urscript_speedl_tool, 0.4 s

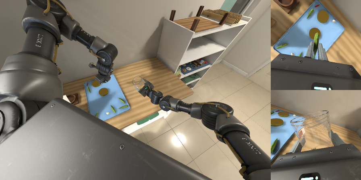R 36 576 493, -52 26 82, 69 -45 57, 82. L -240 502 455, -36 89 28, 56 -3 83, 15. Base. Head 26 53. Camera 721, 0 80 59, 100 0 0

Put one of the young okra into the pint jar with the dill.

speedl(in_tool([0.000, 0.000, 0.000, 0.00, 0.00, 0.00]), a=5) # right
rq_move(93) # right
speedl(in_tool([-0.045, 0.088, -0.078, -0.72, -0.26, 1.57]), a=5) # left
rq_move(234) # left
set_base([0.000, 0.000, 0.000])
set_head([0.00, 0.00])
